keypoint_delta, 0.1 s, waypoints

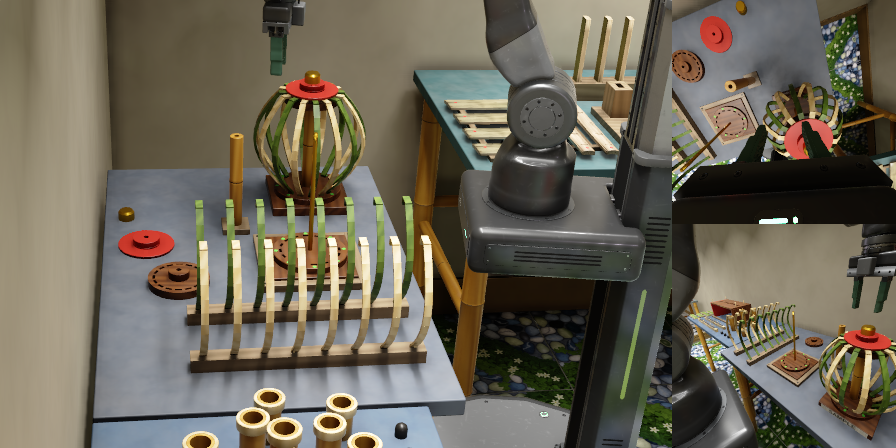R -67 689 1941, 1 100 1, 8 -1 100, 50. Base. Camera 1742, 3 46 89, 100 -5 0

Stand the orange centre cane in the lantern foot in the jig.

R469528454492499500502500499 B500500500
